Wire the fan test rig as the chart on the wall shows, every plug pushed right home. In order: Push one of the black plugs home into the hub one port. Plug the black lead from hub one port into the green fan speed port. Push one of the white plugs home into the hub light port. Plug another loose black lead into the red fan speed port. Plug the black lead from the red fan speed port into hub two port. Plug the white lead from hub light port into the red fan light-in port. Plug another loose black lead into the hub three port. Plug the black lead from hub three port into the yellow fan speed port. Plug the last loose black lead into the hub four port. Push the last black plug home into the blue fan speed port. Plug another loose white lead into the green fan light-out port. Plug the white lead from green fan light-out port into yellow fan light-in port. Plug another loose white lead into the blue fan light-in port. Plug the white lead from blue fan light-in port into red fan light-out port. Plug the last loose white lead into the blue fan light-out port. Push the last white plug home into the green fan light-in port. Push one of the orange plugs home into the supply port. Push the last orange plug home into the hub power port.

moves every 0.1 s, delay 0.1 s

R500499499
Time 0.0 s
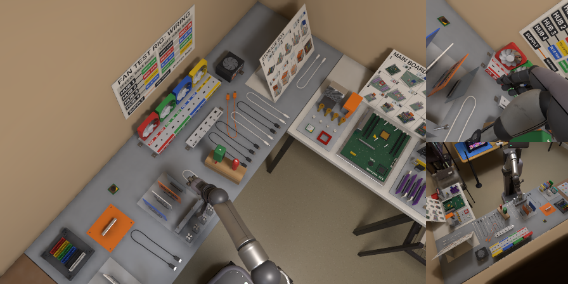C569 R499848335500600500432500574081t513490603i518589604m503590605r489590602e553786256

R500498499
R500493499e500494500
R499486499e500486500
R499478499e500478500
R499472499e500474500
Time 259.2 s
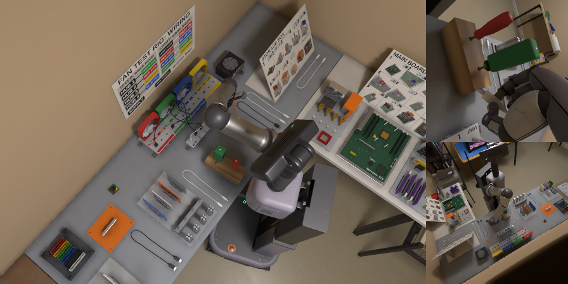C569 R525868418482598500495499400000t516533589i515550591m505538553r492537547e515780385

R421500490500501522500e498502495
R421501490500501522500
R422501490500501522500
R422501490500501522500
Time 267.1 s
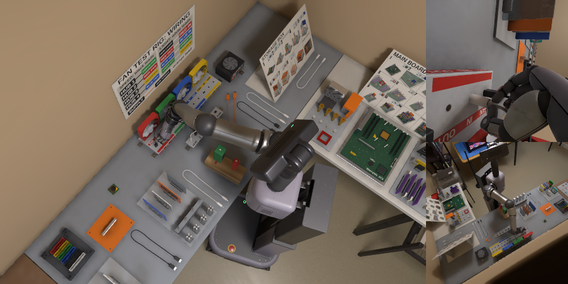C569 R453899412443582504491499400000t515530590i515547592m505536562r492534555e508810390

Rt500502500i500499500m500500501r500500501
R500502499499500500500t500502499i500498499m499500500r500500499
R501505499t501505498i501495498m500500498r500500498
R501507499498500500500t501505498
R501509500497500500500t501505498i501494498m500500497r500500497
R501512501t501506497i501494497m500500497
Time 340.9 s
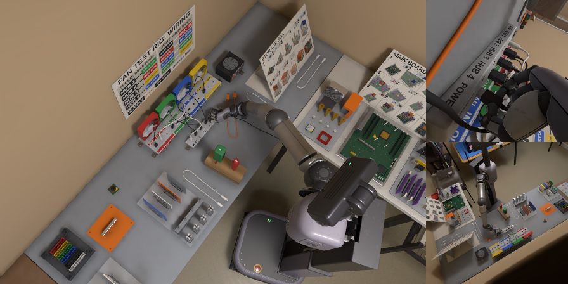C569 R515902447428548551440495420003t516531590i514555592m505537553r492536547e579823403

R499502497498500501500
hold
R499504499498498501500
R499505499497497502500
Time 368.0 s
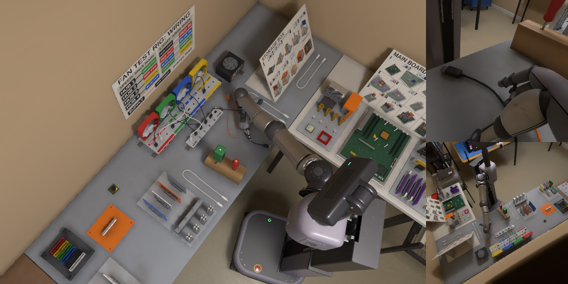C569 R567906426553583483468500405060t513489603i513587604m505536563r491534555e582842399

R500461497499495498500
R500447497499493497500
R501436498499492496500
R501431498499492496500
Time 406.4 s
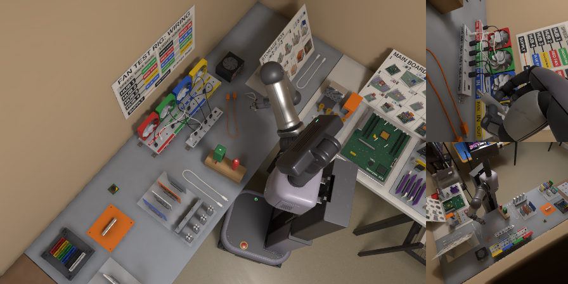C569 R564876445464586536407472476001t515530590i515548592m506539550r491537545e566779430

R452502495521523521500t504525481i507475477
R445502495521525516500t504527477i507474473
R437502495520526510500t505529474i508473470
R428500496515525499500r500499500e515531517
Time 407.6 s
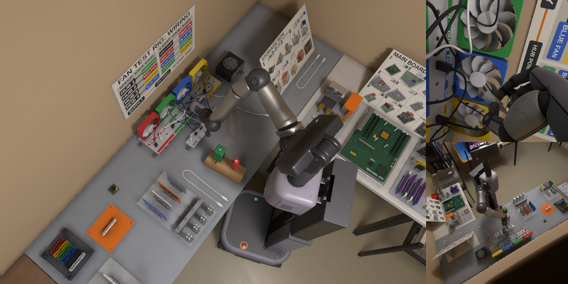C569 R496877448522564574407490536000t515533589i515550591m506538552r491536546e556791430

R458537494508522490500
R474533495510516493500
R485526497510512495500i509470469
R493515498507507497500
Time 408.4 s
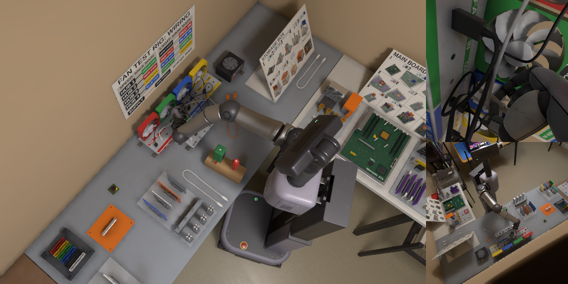C569 R481891447551550570420497560000t515533589i515550592m506538552r491537546e532816409

Rt502514491i504480488m499500500
hold
R501500500
R501502500t502517489i504481487m501500501r500500501
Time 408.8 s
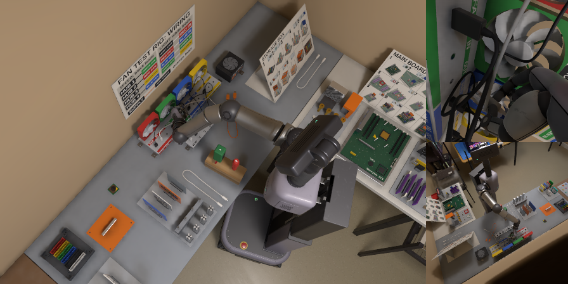C569 R481891447551550570420497560000t515531590i515548593m505538551r491537546e532816409

R502505501
R503509501500500499500
R503511502499500499500
R504512502
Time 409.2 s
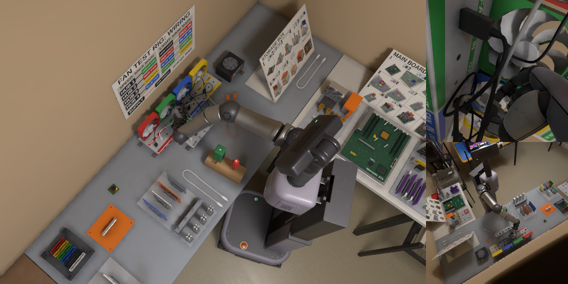C569 R482894447551550570420498560000t515530591i515548593m506539552r491537546e532817409

R503511502
R503509502
R502506501
hold
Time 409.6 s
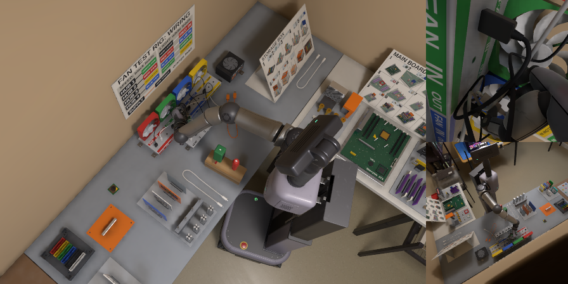C569 R483897448552550569420499560000t515530591i515548593m506539552r491537546e532820409

hold
hold
hold
hold
R499500496503500497500
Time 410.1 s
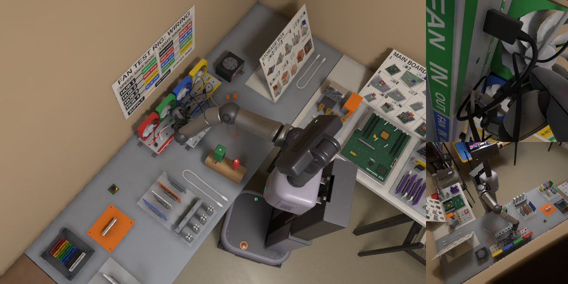C569 R483898448551550570420499560000t515530591i515548593m506539552r491537546e532821408

R498501494506500495500
R497503493509500493500
R497503493509500493500
R497502495507500495500
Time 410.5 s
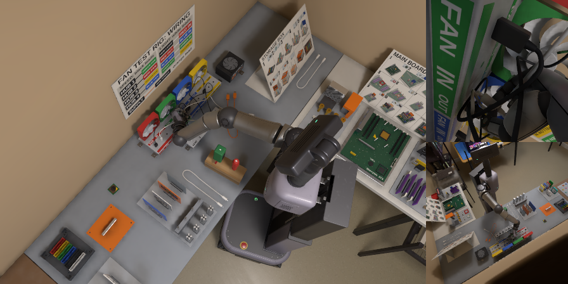C569 R482899447554543572420499560001t515530591i515548593m506539552r491537546e531824405

R499502497
R500502499
hold
R500501500
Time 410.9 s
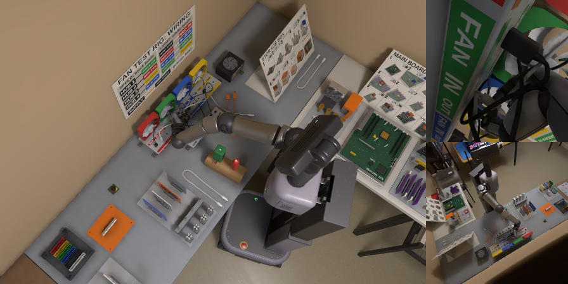C569 R481899447556537574420500560001t515530591i515548593m506539552r491537546e530829402

R500501500
hold
R501501499
R501502499t503521486i505478484m500499501
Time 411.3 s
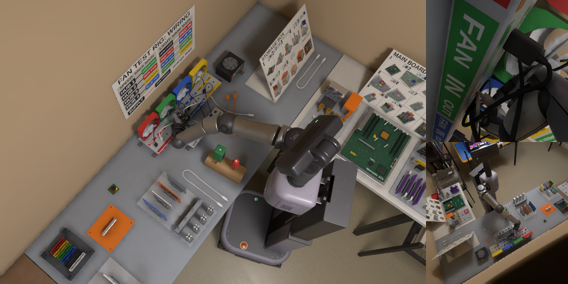C569 R481900447556537574420500560001t515530591i515548593m506539552r491537546e530829401

Rt504524483i506476481
R500502499t505526480i507474477
Rt505529476i508472473
Rt506531472i509471469
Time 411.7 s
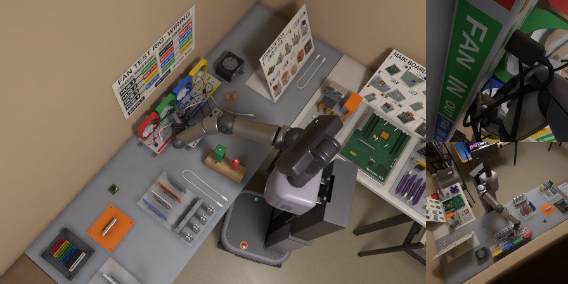C569 R481900447556537574420499560000t515530591i515548593m506538553r491537546e530830401

Rt507531470i509470467
hold
Rt507530470
hold
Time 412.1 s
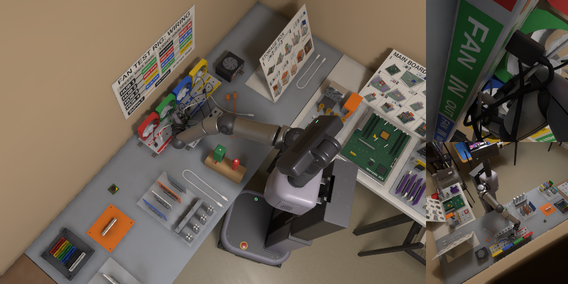C569 R482900447556537574420500560000t514532591i515549593m506538553r491537546e530830401

R499501499
R499501497
R498502497501500501500
R499502497
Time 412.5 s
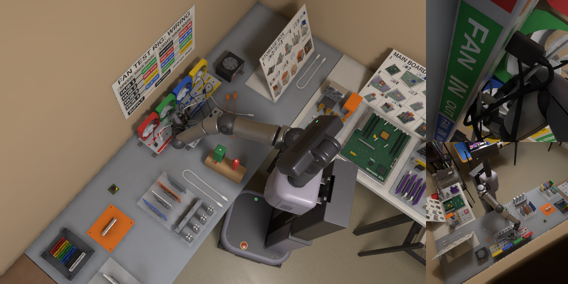C569 R481900447556537574420500560000t514533591i515550593m506538553r491537546e530830401

R499503497
R500505498501500501500
R501507498
R501508498501500502500
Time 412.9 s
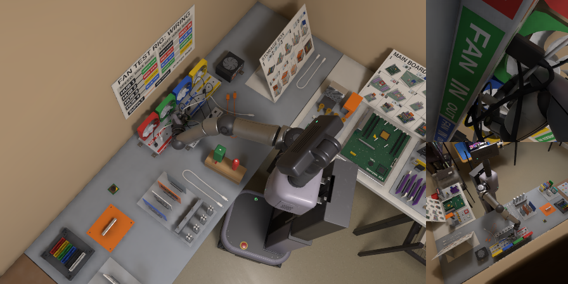C569 R481901446555537575420498560000t513533590i515551593m506538553r491537546e530831400

R501509498
R501509498
hold
R501508499500499499500
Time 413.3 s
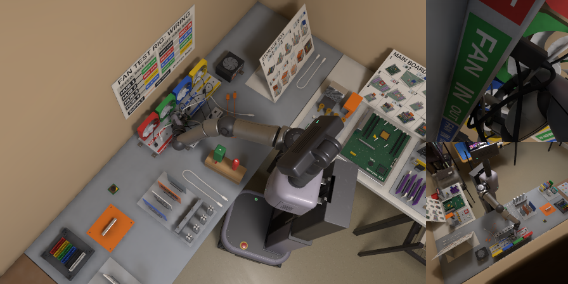C569 R481902446554538575420495560000t512534590i515552593m506538553r491537546e530832400

hold
hold
hold
R501508498
hold
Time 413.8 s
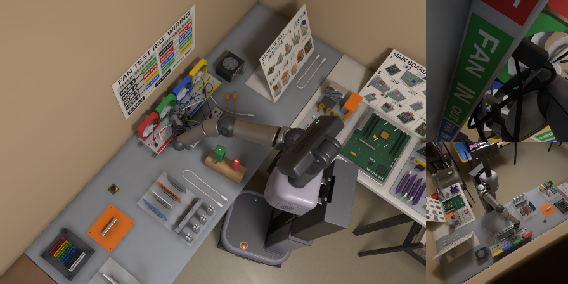C569 R481902446554538575420495560000t511534590i515552593m506538553r491537546e530832400

R502509497
hold
R502510497
R501510498t510527473i510466467
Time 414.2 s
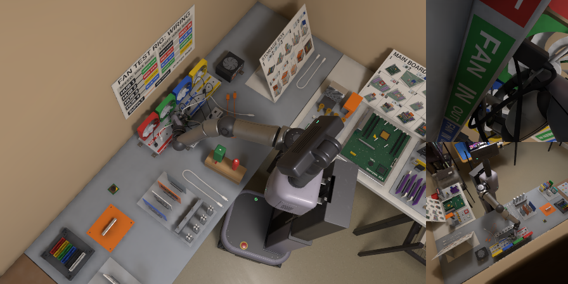C569 R481902446554538575420495560000t511535589i515552593m506538553r491537546e530832400

hold
hold
hold
R501504498t511526475i510466469
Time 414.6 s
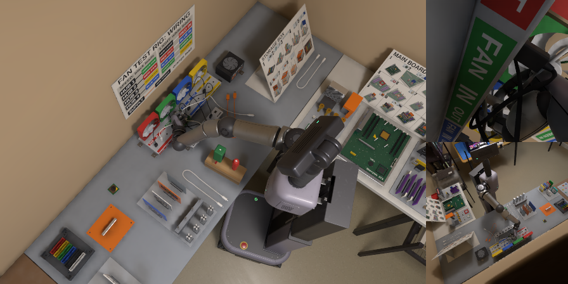C569 R481902446554538575420495560000t510536589i515553593m506538553r491537546e530833399

R501501498t509520483i508470477m499500502r500499502
R501500499t506504496i503485492m499499506r500497505
R501500499499500500500t504491501i500500499m500500507r500496507
R501498500494500503500t504490501i500503499m500500505r500498506
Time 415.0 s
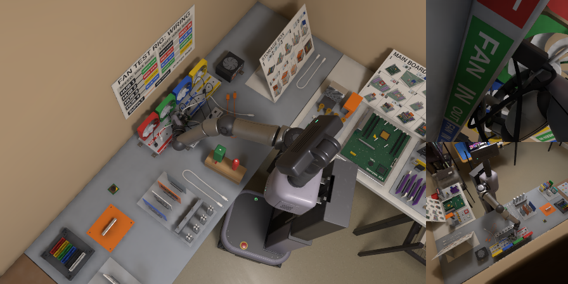C569 R481902446554538575420496560000t512533590i515551592m505537556r491535550e530832400

R501495501487500507500t503491501i500504499m500500502r500500505
R501491502482500510500t502493501i500503500m500500502
R501490501479500512500t501495500i500501500m500500503
R501490501479500513500t499500500
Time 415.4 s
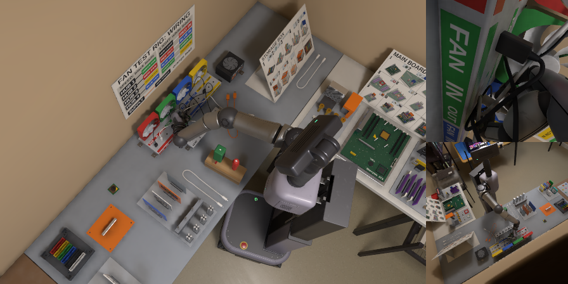C569 R481901446550553569420497560010t515523591i515555591m505537560r491534556e531825405

R501491501479499513500t499502500
R501492501479499513500t499503500
R501493501479499512500
R501495500485500509500
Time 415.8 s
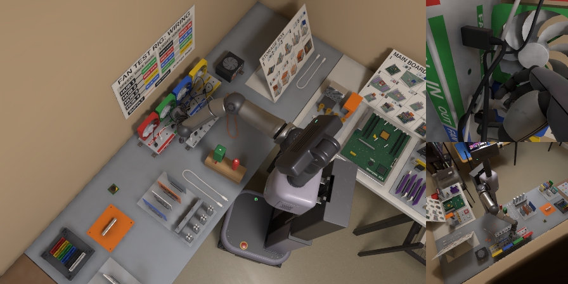C569 R481899446539575554420499560009t515524591i515555591m505537562r491534556e536814416

R501496500
hold
hold
hold
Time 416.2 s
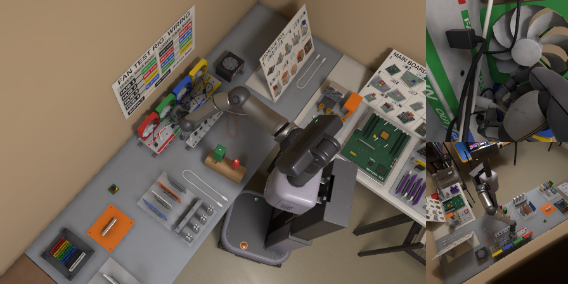C569 R481899446534582546420500560009t515525591i515555591m505537563r491534556e540810421

hold
R502499499
R502498498t500503500i500496500
R502498498i500495500
Rt500503500
Rt500502500i501495500
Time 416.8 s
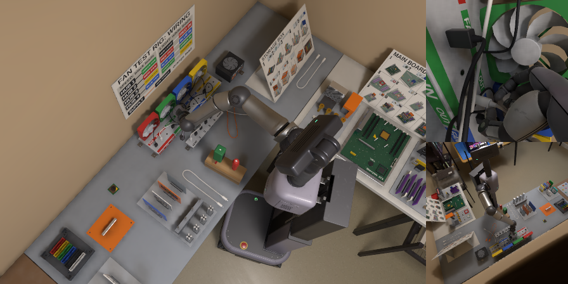C569 R481898446534582546420500560005t515526591i515552592m505537563r491534556e540810421

Rt500502500
Rt500502500
R501499499t500503500i499500500
Rt500500499i500498499r500500499
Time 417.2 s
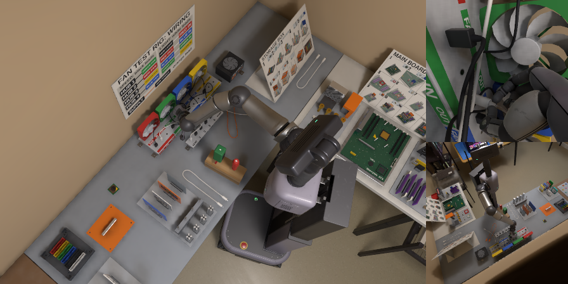C569 R481898446534582546420500560001t515529591i516548592m505537563r491534556e540810421

Rt501503498i501495498m500500498r500500498
Rt501506496i502492496m500500497r500500497
Rt501508496i502491495
R501502499m500500497r500500498
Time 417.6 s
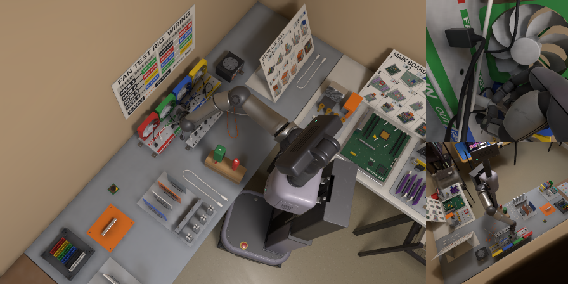C569 R481898446534582546420500560000t515530590i516547592m505537561r491534554e540810421

R501505498501500501500r500500498
R501507498501500502500m500500497r500500498
R501509499501500502500r500500498
R501512499501499502500m500500497r500500498
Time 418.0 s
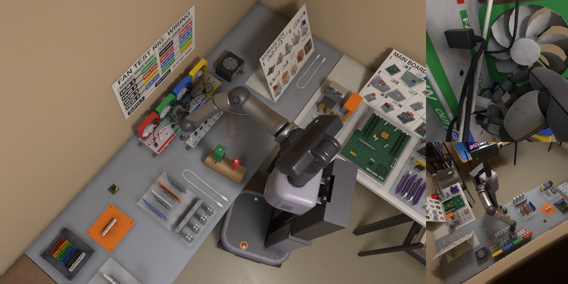C569 R481899446533582547420498560000t514530589i517547592m505537558r491534551e540811421

R502514500501499501500
R502515500502500501500m500500498r500501498
R502516500t504507499m500500498r500501498
R502515501501500500500
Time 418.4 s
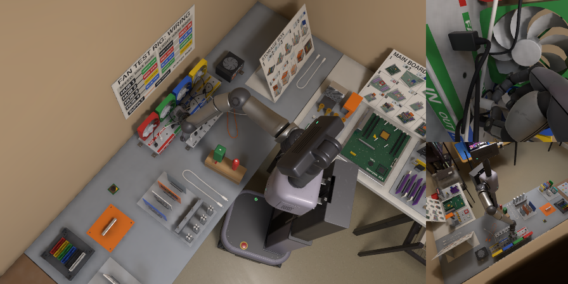C569 R481900446530582548420494560000t511531587i518548592m505537555r491534549e540812420

hold
Rm500501499r500501499
hold
hold
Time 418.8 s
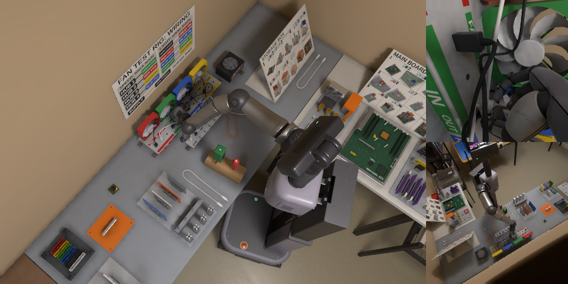C569 R480901446529582549420493560000t510531587i518548592m505538553r491536547e539813420

R503505501498500496500t505504501i499491496e502503503
R503500501496500493500t505501502i499495497m500499504r500499503
R503495501t505496503i499501499m500498507r500498506
R504491500t504495504i499504500m500499506r500499505
R503491499t503494504i499505500m500500506r500500505
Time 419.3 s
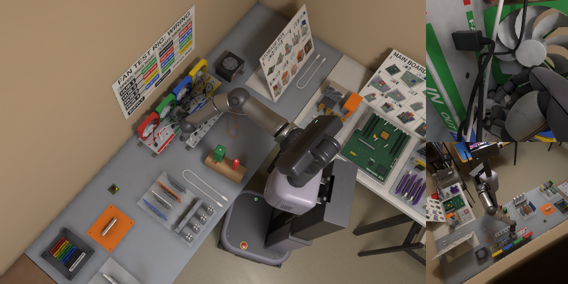C569 R481900446534582547420499560000t512531587i516549592m505537556r491535550e540812421

Rt501496502m500501505r500500504
Rt500499501i500501500
Rt500500499m500500503
Ri500499500
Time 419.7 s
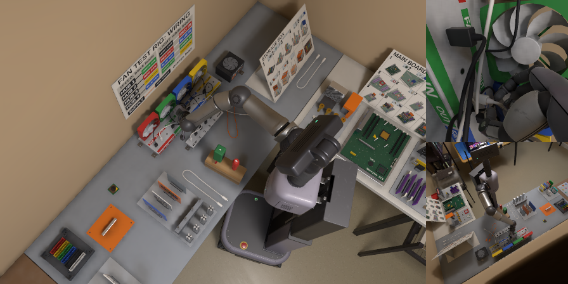C569 R482898446534582546420500560007t515526591i515553592m505537563r491534556e541810422

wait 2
R499489493499498500500m499500500
R499479489498496501500t500500501
R508473489494489504500m500500499
R521475493489481506500
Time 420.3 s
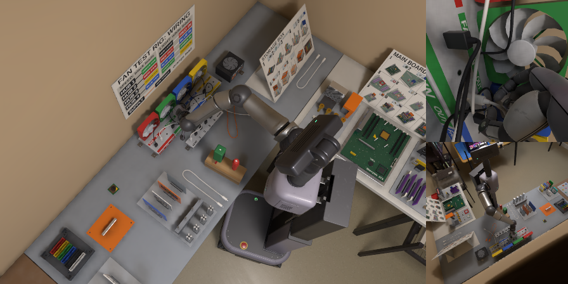C569 R481896445533582546419500558006t515526590i515553592m505536564r491534556e541808422

R535481500485474508500
R543488505481469508500i500501500m500500499e581486552
R547492507480467506500e590497547
R547495507479467505500t500499500
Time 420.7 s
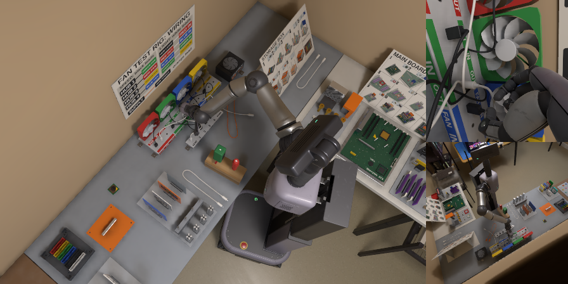C569 R487889444518589542408500540006t515526591i515552592m505536563r491534556e559799435

R544496505480469503500
R540498502480470501500
R535497504482473501500
R531494510484475501500e462443469
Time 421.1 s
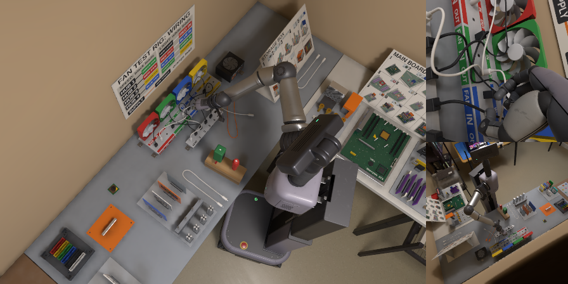C569 R504889445500598520400500499007t515525591i515553592m505536562r491534556e584797443

R531491514486477500500
R534491513484474496500
R540493511482471493500i500501500
R543495510481468490500
